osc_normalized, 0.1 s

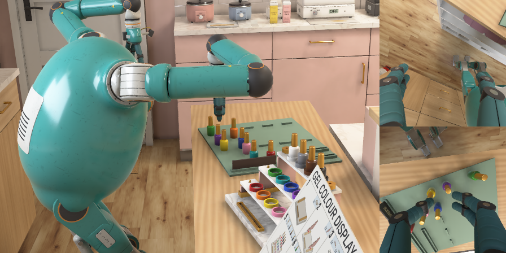R 398 -89 125, 2 5 -100, 47 88 5, 34, tips 0 -26 145, 12 25 147, -12 25 146. L 265 350 218, 0 0 -100, 0 -100 0, 126, tips 0 75 145, 12 -74 147, -12 -74 147. Base. Camera -430 -1718 750, 38 86 -34, 91 -42 -4

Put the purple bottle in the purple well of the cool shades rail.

[-0.003, 0.013, -0.035, 0.000, 0.000, 0.000, 0.46, 0.000, 0.000, 0.000, 0.000, 0.000, 0.000, 0.000, 0.000, 0.000, 0.000, 0.000, 0.000, 0.000, 0.000, 0.000, -1.00, 0.000, 0.000, 0.000, 0.000, 0.000, 0.000, 0.000, 0.000, 0.000, 0.000, 0.000, 0.000]
